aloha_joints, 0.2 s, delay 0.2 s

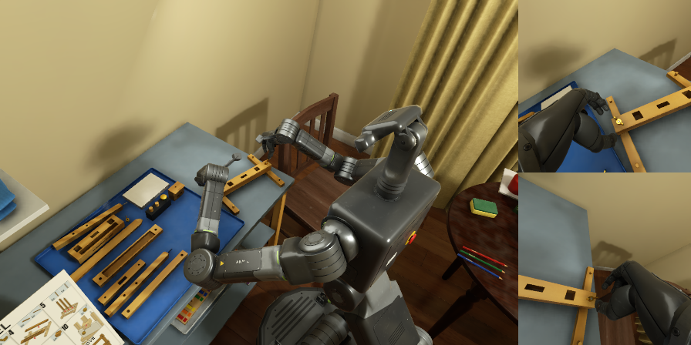R joints 42 15 -31 100 5 -103 49, 546 -161 109, 0 0 -100, 93 -37 0, 13, tips 15 28 124, 15 66 125, 6 44 75, -10 40 66, -21 39 60. L joints 55 34 -55 96 45 -67 54, 559 103 101, -3 -32 -95, -100 4 1, 46, tips 15 -16 124, 24 -77 125, 6 -77 125, -10 -40 66, -22 -40 59. Torso joints 299. Base. Camera -166 699 1137, 46 -53 -72, -70 -71 7
[0.962, 0.600, -0.952, 1.682, 0.784, -1.169, 0.945, 0.48, 0.015, -0.016, 0.124, 0.024, -0.077, 0.125, 0.006, -0.077, 0.125, -0.010, -0.040, 0.066, -0.022, -0.040, 0.059, 0.739, 0.263, -0.549, 1.746, 0.085, -1.801, 0.850, 0.13, 0.015, 0.028, 0.124, 0.015, 0.066, 0.125, 0.006, 0.044, 0.075, -0.010, 0.040, 0.066, -0.021, 0.039, 0.060, 0.299, 0.000, 0.000, 0.000]

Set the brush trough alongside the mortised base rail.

[0.921, 0.791, -0.921, 1.715, 0.771, -1.156, 0.876, 0.48, 0.015, -0.016, 0.124, 0.024, -0.077, 0.125, 0.006, -0.077, 0.125, -0.010, -0.040, 0.066, -0.021, -0.040, 0.059, 0.741, 0.263, -0.549, 1.745, 0.085, -1.801, 0.850, 0.13, 0.015, 0.027, 0.124, 0.015, 0.067, 0.125, 0.006, 0.044, 0.074, -0.010, 0.040, 0.066, -0.021, 0.039, 0.060, 0.299, 0.000, 0.000, 0.000]
